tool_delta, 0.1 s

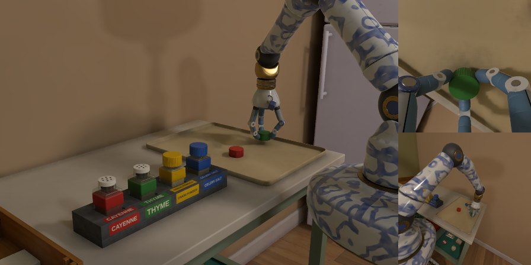R 209 406 1316, 0 100 1, -90 0 44, 38, tips 0 -27 146, 22 13 146, -24 14 146. Base. Camera 444, 0 29 96, 100 0 0

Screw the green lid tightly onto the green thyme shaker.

R500500493500500500485t500508497i490494496m511494496 B500500500
